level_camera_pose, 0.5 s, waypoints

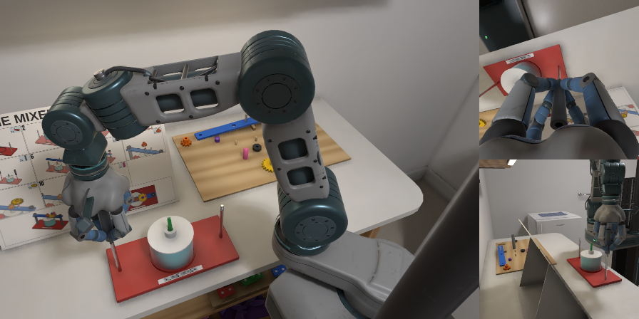R -219 572 424, -1 100 0, -81 -1 58, 14, tips 0 -16 156, 16 0 156, 0 17 156, -16 0 156. Base. Camera 736, 4 66 75, 100 -6 0
R445643356499600500419499558014t500500500i500500500m500500500r500500500 B500500500

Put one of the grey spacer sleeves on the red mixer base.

R445646356500600500418500558000t500508496i488500494m500489494r511500495 B501500500
